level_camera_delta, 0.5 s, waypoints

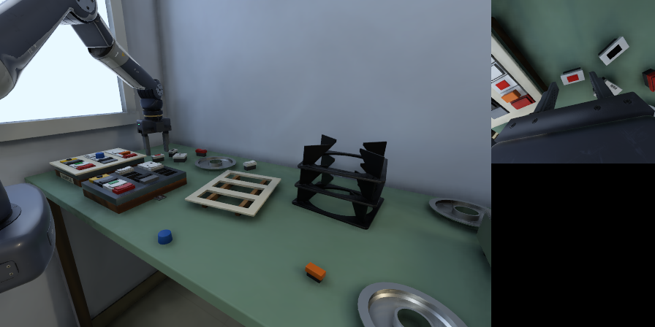R -337 240 862, 0 100 0, 67 0 74, 63. Base. Camera 1085, 0 32 95, 100 -1 0

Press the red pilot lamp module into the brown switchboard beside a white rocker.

R500513500 B500500500
